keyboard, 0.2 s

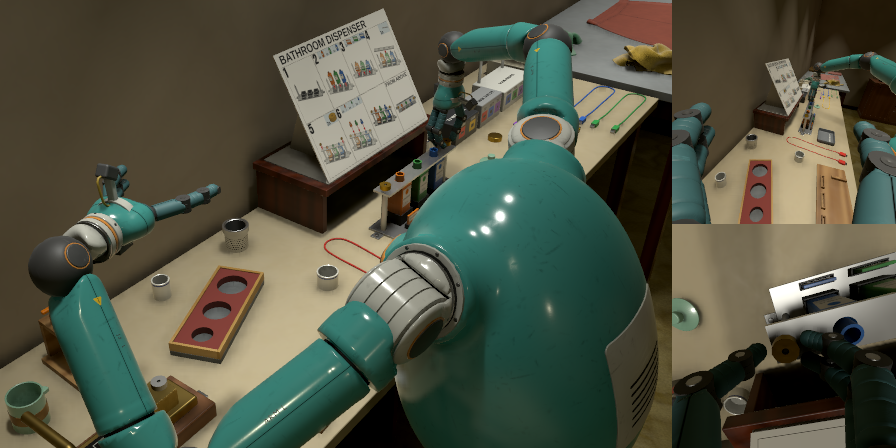R 275 838 1687, 1 100 1, -75 1 -66, 31, tips 0 -25 145, 12 23 146, -12 23 147. L -245 547 948, 33 7 94, 94 -5 -33, 126, tips 0 75 145, 12 -74 147, -12 -74 147. Base. Camera 969, 0 54 84, 100 0 0

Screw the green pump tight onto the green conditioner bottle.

R> a1 q25
